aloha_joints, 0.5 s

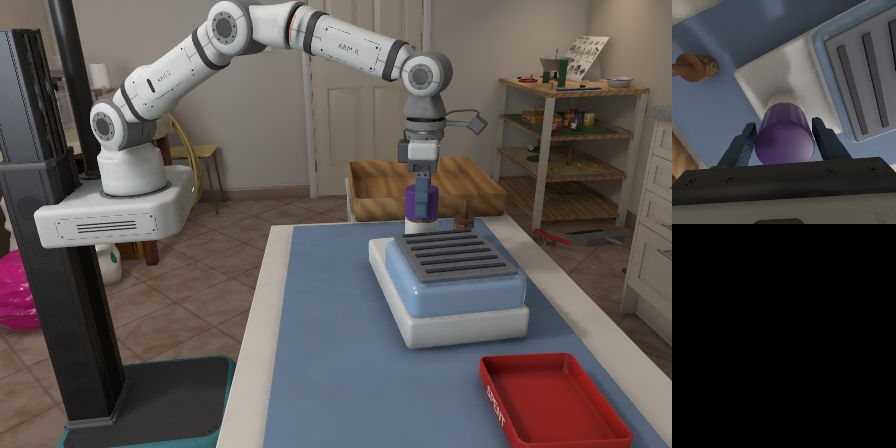R joints 33 56 53 0 72 167, 660 -386 139, 0 1 -100, -34 -94 -1, 67. Torso joints 484. Base. Camera 417 -1227 444, 9 93 -37, 99 -12 -4
[0.573, 0.978, 0.920, 0.004, 1.252, 2.914, 0.60, 0.484, 0.000, 0.000, 0.000]

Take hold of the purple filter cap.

[0.571, 0.980, 0.917, -0.003, 1.255, 2.259, 0.60, 0.484, 0.000, 0.000, 0.000]
